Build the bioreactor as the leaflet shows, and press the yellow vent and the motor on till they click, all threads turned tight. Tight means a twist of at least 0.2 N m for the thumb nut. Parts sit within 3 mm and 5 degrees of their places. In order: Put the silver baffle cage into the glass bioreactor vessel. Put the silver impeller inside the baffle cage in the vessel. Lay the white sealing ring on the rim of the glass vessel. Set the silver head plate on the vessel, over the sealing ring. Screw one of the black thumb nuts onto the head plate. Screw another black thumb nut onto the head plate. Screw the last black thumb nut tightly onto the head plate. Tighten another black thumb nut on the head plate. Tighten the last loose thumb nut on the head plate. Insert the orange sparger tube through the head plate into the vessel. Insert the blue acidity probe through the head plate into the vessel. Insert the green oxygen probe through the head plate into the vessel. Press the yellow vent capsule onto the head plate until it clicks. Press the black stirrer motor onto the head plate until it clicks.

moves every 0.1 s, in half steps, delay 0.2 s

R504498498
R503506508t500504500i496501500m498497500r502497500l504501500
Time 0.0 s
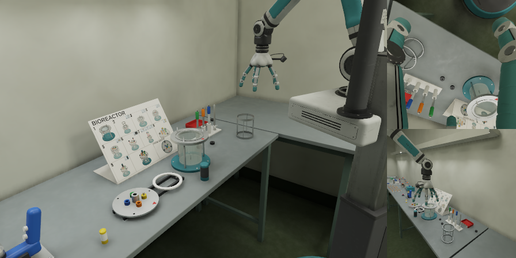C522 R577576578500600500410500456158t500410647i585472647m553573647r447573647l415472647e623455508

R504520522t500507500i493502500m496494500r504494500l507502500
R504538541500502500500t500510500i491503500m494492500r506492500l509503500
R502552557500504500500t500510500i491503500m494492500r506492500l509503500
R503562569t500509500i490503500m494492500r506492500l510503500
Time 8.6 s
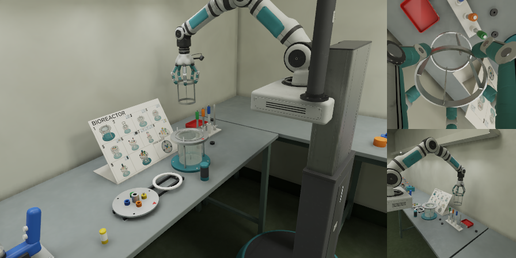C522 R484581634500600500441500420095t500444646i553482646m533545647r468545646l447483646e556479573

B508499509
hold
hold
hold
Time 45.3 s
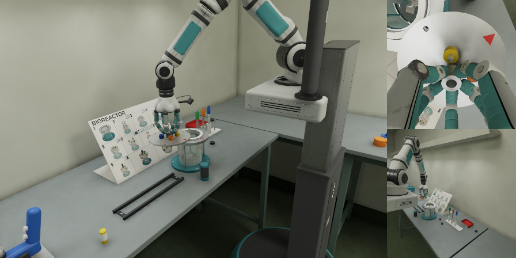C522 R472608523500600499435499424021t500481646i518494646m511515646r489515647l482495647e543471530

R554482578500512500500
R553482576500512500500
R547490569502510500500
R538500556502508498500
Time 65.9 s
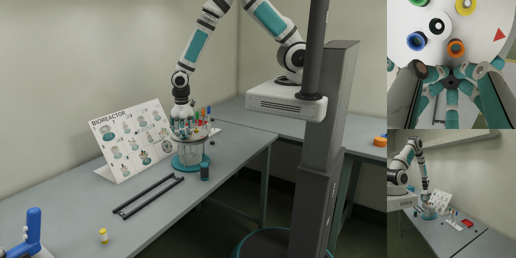C522 R485620534500600500503500400021t500481646i517494646m511514646r490516646l481495646e542472535

R504498500500606500500
R504498500500606500500
R504498500500606500500
R504498502500606500500
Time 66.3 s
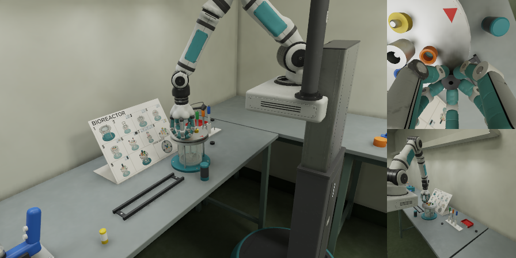C522 R485620534500600500432500427021t500481646i517495646m510514645r490516646l481495646e542472535

R504498500500606500500
R504498500500606500500
R506498501500606502500
R506498501500606502500
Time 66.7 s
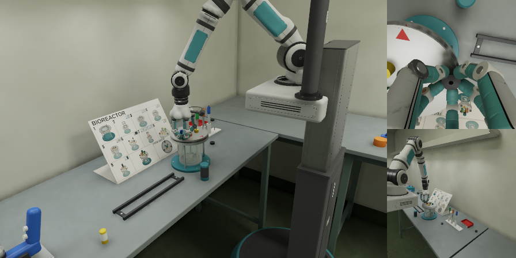C522 R485620534500600500400500497021t500481646i517495646m510514645r490516646l481495646e541472535

R506498501500606500500
R506498501498606500500i486503492r507486492l516505491
R506498501498606500500
R506498501500606500500
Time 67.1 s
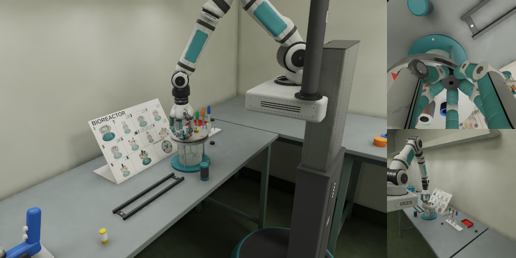C522 R485620534500600500428500569021t500481646i517495646m511514646r490516646l482495646e542472535

R504498498500606500500
R504498498500606500500
R504498498500606500500t500511494m490488491r506486492
R504498498500606500500
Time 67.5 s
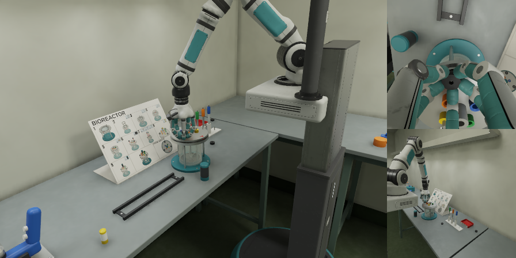C522 R485620534500600500499500600021t500481646i518494646m511514646r491516646l482496646e542472535

R504498498500606500500
R504498498500606500500
R504498498500604500500
R504498498500578500500
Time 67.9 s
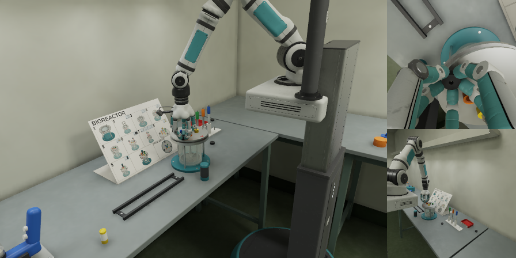C522 R485620534500600500570500571021t500481646i518494646m511514645r491516646l482495646e542472535

R504498498500536500500
hold
Rm489489492r505487493
Rr505488493l515505491
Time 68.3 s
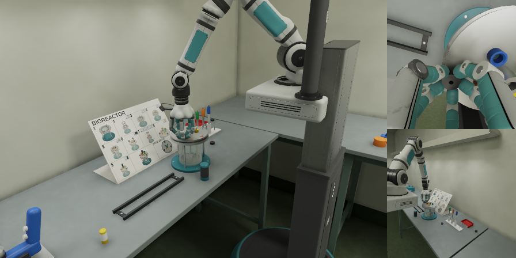C522 R485620534500600500597500524021t500481646i518494646m511514645r491516646l482495646e542472535

Rt500505497i493502496m495495496r502494497l507502496
R502496498t500499500i500500501m500499500r501500500l501500500
R502494498i501500500m501500500r500501500l499500500
R502490498
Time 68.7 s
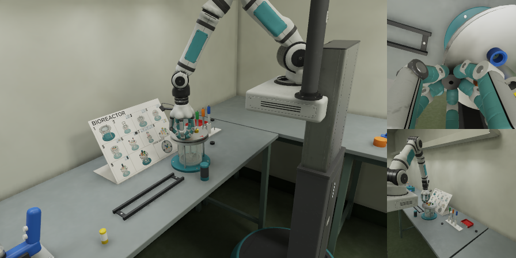C522 R485620534500600500597500524022t500480646i518494646m511514646r490516646l481495646e542472535

R502492500500472502500t500499500i500500499m500500499r499500500l499500500
R502494500500430502500i500499499m500501499r499501500l498499500
R502496500500402500500t500497500i502499499m501502499r498502500l497499500
R502498500500394500500
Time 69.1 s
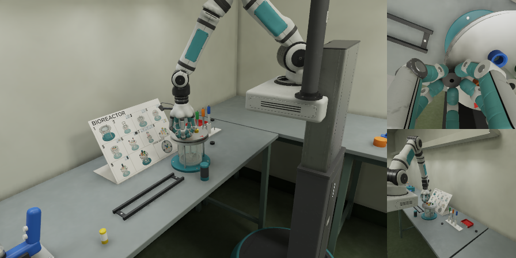C522 R485619534500600500592500538025t500479646i521494647m513516646r490517646l480495646e542472535

R504498500500394500500
R504498500500394500500m501502501r498501500l499499500
R504498500500394500500i501500500r498501500l499499500
R502498500500394500500t500499500
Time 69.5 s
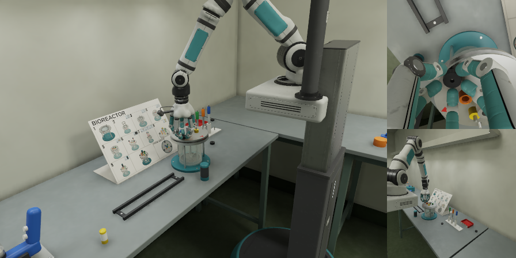C522 R485619534500600500538500592030t500476646i522493646m513518645r488519646l478494646e542472535

R502498500500394500500r498501500l499499500
R504498500500394500500
R504498500500394500500m501501500
R502498500500396500500
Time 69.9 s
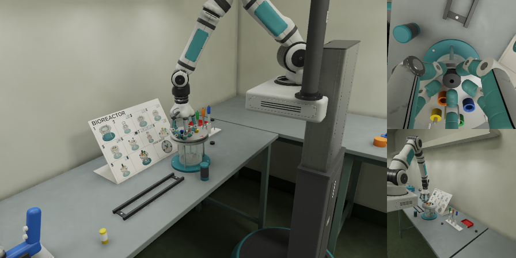C522 R485619534500600500461500592032t500475646i523493646m514519646r486520646l477493646e542472535

R502498500500396500500
R504498500500394500500
R504498500500394500500
R502498502500394500500
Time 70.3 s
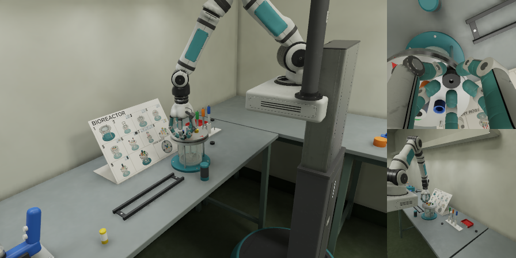C522 R485619534500600500407500537034t500475646i523493646m515520646r485520646l476493646e542472535

R502498500500394500500
R502498500500394500500
R504498500500394500500
R504498500500394500500
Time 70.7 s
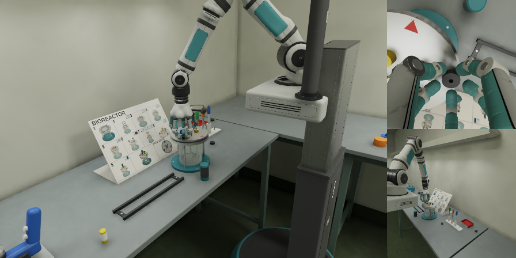C522 R485619534500600500408500460034t500475646i523493646m515520646r485520646l476492646e542472535

R504498500500394500500
R502498500500394500500
R502498500500394500500
R502498500500394502500
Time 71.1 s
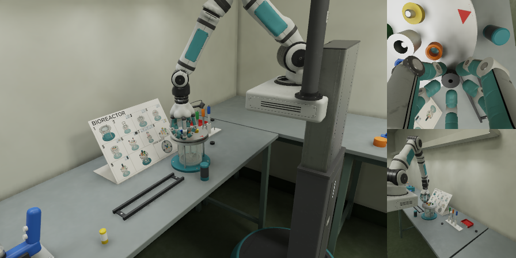C522 R485619534500600500464500407034t500475646i523493646m515520646r485520646l476492646e542472535

R504498500500394502500
R504498500500394500500
R502498500500394500500
R502498500500394500500
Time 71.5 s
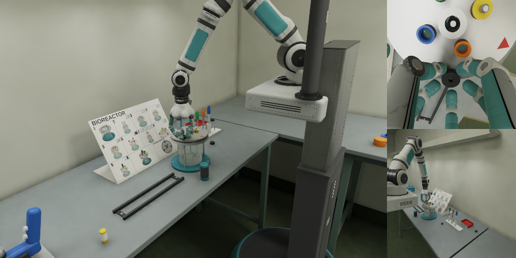C522 R485619534500600500542500409034t500475646i523493646m515520646r485520646l476492646e542472535

R504498500500394502500
R504498500500408502500
R504498502500448500500
R502498502500482500500
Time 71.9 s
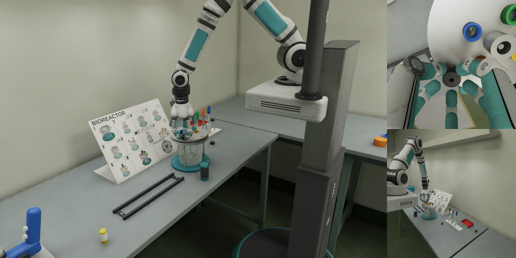C522 R485619534500600500594500465034t500475646i523493646m515520646r485520646l476492646e542472535

R502498500
hold
hold
hold
R504500502t500504500i497501500m498498500r502497500l504501500
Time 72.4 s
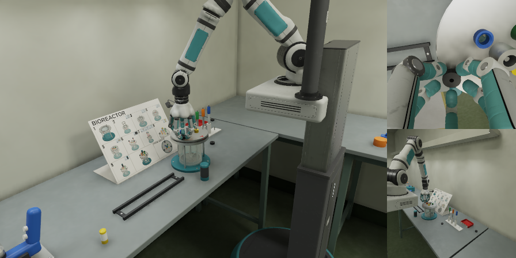C522 R485619534500600500598500479034t500475646i523493646m515520646r485520646l476492646e542472535

R502502502t500505500m497497500
R502502500500508500500i497501500l504501500
R502500500500544500500t500505500i496501500m497497500r502497500l505501500
R504500500500584500500t500501500m498496500r502497500l504501500
R504498500500602500500t500499500i496501500m499498500r502497500l505502500
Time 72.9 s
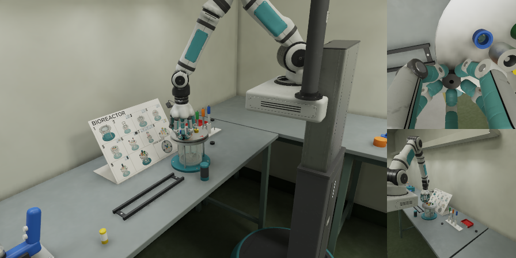C522 R485620534500600500596500473026t500480647i520493646m512517646r487518646l480494646e542472535

R504498500500606500500t500501500i500501500m499500500r499500500l501500500
R504500500500606500500t500507497i495503497m496496497r503496497l507502496
R504500500500606500500t500511495i489505493m492491493r507491494l513503492
R504500500500608500500t500513493i484506490m489487490r510487491l518505489
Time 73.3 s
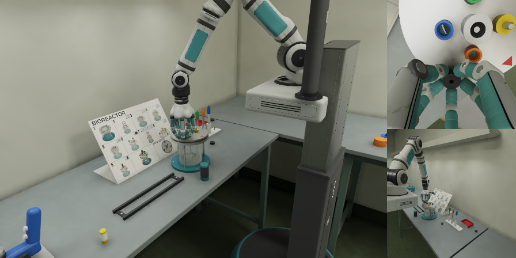C522 R485620534500600500552500415025t500480647i519493647m513516647r488516647l481494648e542472535

R504498498500608500500i485505492m489487491r509487492l518504490
R504498498500606500500i486505492m490488492
R504498500500606500500l517503490
R502498500500606500500
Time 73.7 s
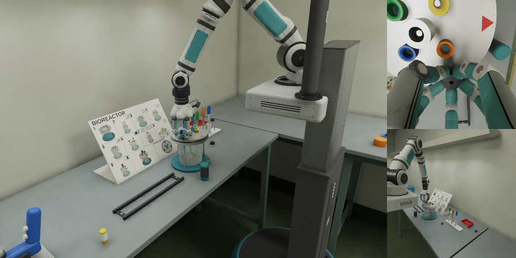C522 R485620534500600500475500403021t500482646i517494645m512515646r489515646l482495646e542472535

R502498500498606500500
R502498500498606500500
R502498500500608500500m489489492l518502490
R504498500500606500500
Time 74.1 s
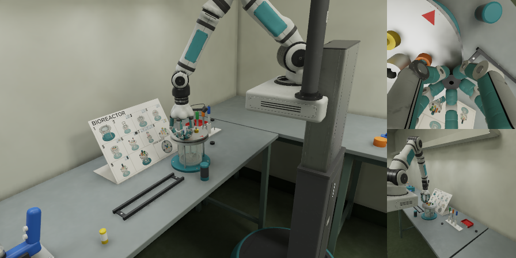C522 R485620534500600500413500450021t500482646i517494645m512515646r489515646l482495646e542472535

R504498500500606500500
R504498500500606500500
R504498500500606500500
R504498500500608500500
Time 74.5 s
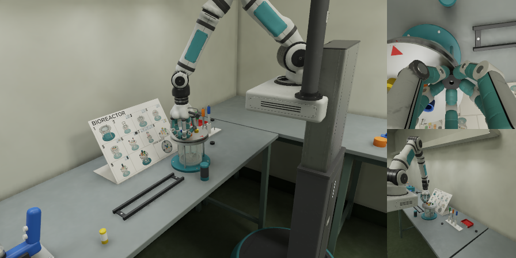C522 R485620534500600500404500527021t500482646i517494645m512515646r489515646l482495646e542472535

R504498500500608500500
R504498500500606502500
R504498500500606502500
R504498500500606500500
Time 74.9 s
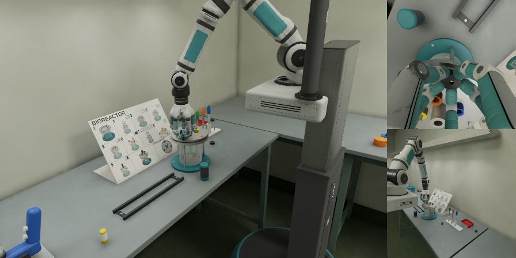C522 R485620534500600500452500588021t500482646i517494645m512515646r489515646l482495646e541472535

R504498500500606500500
R504498500500606500500m488489492
R504498500500606500500
R504498500500608500500
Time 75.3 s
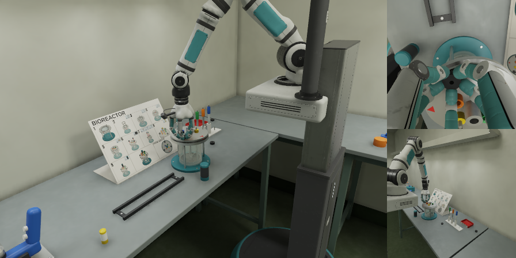C522 R485620534500600500529500596021t500482646i517494645m512515646r489515646l483495646e542472535

R504498500500608500500
R504498500500606500500
R504498500500578500500
R504498500500536500500
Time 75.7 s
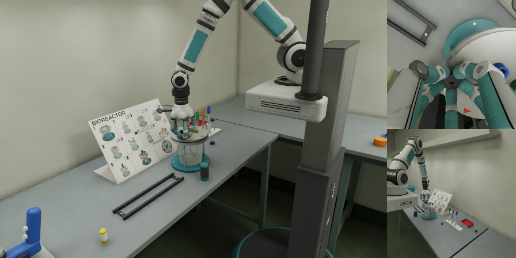C522 R485620534500600500593500537021t500482646i517494645m511515646r489515646l482494646e541472535

hold
hold
R504496498t500508496i490503495m492492495r506491495l513501494
Rt500502499i497501499m497498499r502497499l504500499
R506492499500500502500t500499500i500500499m500500499r500501500l499500500
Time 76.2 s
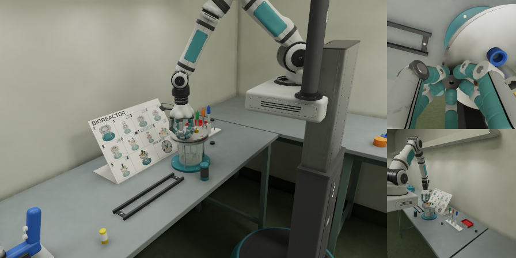C522 R485620534500600500598500522021t500482646i517494645m511515646r489515646l482494646e541473535

R506490499500492502500i500500499m500501500r500501500
R504492500500456500500t500500499i500500499m500501499r499501499l499500499
R504494500500416500500t500500499i500500499
R502498500500398500500t500498499i502499500m502502500r498503500l497499500
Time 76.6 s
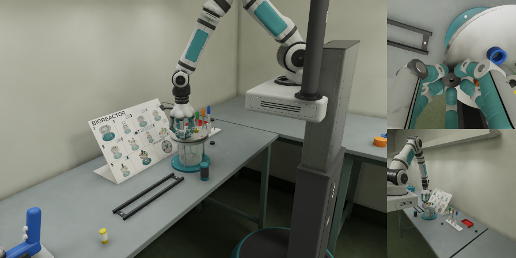C522 R485619534500600500594500535025t500479647i520493646m512517646r488516646l481494646e542472535

R502498500500394500500t500497499r498502500l497499500
R502498500500394500500t500498500i502499500
R502498500500394502500
R502498500500394502500t500499501i501500500m501501500r500501501l498500500
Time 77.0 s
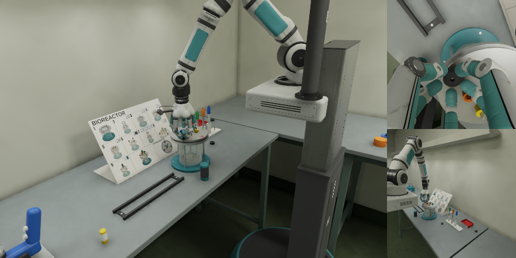C522 R485619534500600500542500591030t500477646i521493646m514518646r486518645l479493646e542472535

R504498500500394500500r500501501
R504498500500394500500i501500501r499501501
R502498500500392500500
R502498502500392500500l500499501
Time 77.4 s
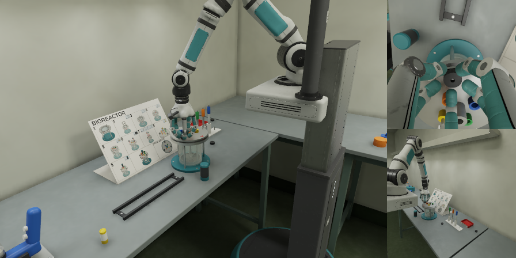C522 R485619534500600500474500597032t500476647i522492646m514519646r486519646l477493646e543472535

R502498502500394500500m500501500r500501500
R504498500500394500500
R504498500500394500500
R502498500500394500500
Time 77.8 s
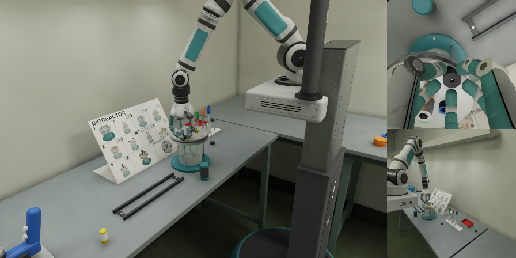C522 R485619534500600500413500549033t500476647i523492647m514520646r486519646l477492647e542472535

R502498500500394500500
R502498500500394500500
R504498500500394500500
R504498500500394500500
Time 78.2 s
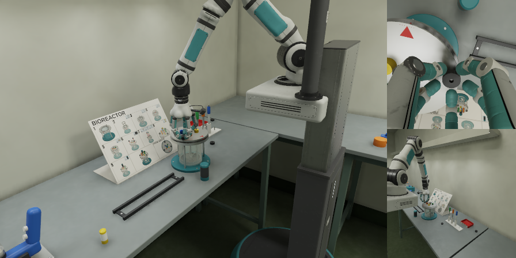C522 R485619534501600500404500472033t500476647i523492647m514520646r486520646l477492647e542472535

R504498500500394500500
R502498500500394500500
R502498500500394500500
R502498500500394502500
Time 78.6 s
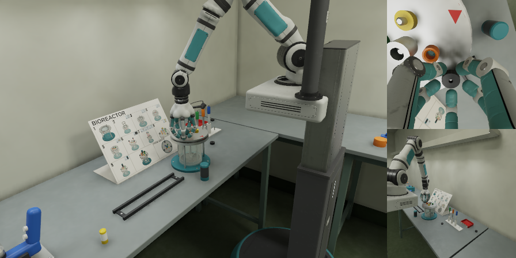C522 R485619534501600500453501412033t500476647i523492647m514520646r486520646l477492647e542472535

R502498500500394502500
R504498500500394500500
R504498500500394500500
R504498500500394500500
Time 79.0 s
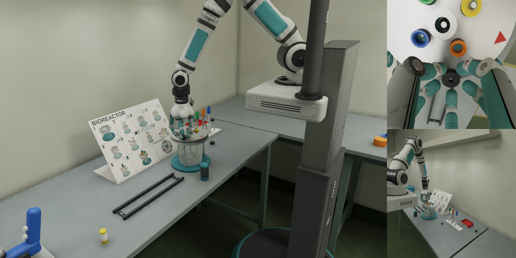C522 R485619534500600500530500405033t500476647i523492647m514520646r486520646l477492647e542472535

R502498500500394500500
R502498500500394500500
R504498500500420500500
R504498500500464502500
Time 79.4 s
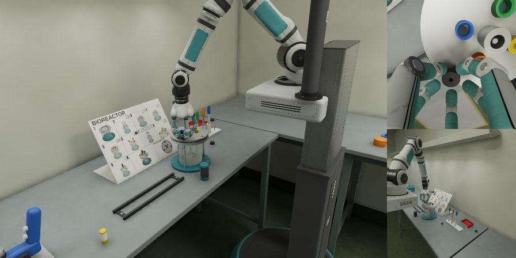C522 R485619534500600500589500454033t500476647i523492647m514520646r486520646l477492647e542472535

R502496500500492502500
hold
Rl501501499
R504500500t500504500i496501500m498498500r502497500l505502499
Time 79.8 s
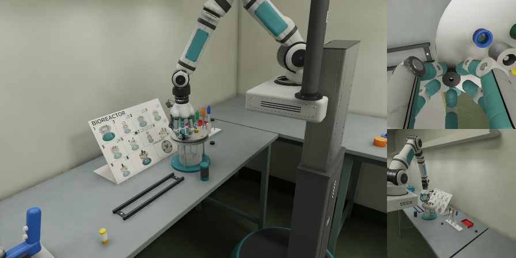C522 R485619534500600500598501479033t500476647i523492647m514520646r486520646l477492647e542472535

R502502502498500500500t500505500i495502500m498497500l505502500
R502504502t500505500i495502500m498497500r503496500
R502504502i495502500m498496500r503496500l505502500
R504502500500528498500t500499500i499500500m498496501l501500500
R504500500500570498500m497496501r499500500
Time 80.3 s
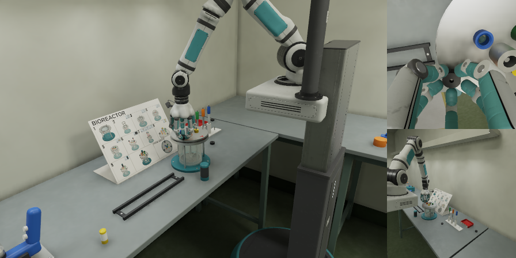C522 R485620534500600500598500479026t500480647i519494647m513518646r488517646l481494647e542472535

R504500500500598500500t500505498i494503497m497498498r502496498l506501497
R504500500500606500500t500510496i488505494m494493494r506491494l513504494
R502500500500606500500t500514494i482506490m490488490r510486491l519506490
R502498500500606500500i483506490r510486491l519505490
